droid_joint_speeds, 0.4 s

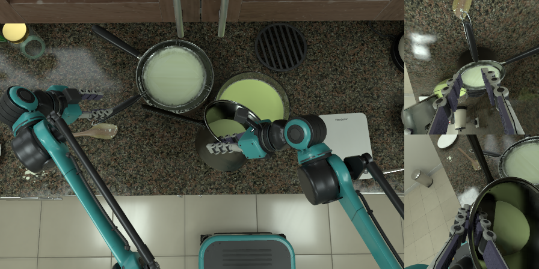R joints -19 28 114 40 76 151, 572 183 1205, 2 67 -74, 69 -54 -47, 8. L joints 35 57 92 30 92 -94, 692 488 1170, 26 -43 -87, 86 51 0, 40. Torso joints 271. Camera 424 223 2126, 19 -1 -98, -1 -100 0

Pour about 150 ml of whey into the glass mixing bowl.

[0.10, 0.13, -0.04, 0.18, 0.17, 0.01, 1.00, 0.00, 0.00, 0.00, 0.00, 0.00, 0.00, 0.66, 0.000]
